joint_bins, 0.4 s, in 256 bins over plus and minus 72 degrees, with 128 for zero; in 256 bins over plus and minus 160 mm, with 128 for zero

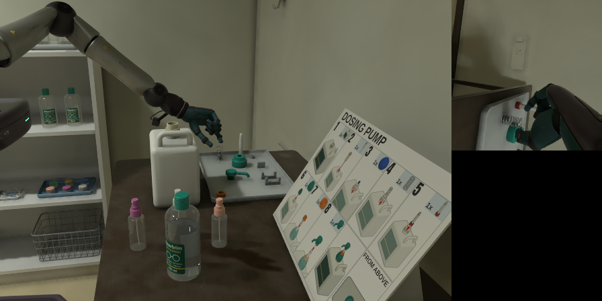R joints -65 74 -47 85 20 -9 -21, 659 265 62, 54 -51 -67, 69 73 0, 22, tips 15 21 124, 15 72 125, 7 44 74, -10 40 66, -21 39 60. Torso joints 669. Base. Camera 597 -959 475, 7 94 -34, 100 -8 1

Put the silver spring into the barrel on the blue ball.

132 131 130 125 127 125 128 57 128 128 128 128 128 128 128 128 128 128 128 128 128 128 128 128 128 128 128
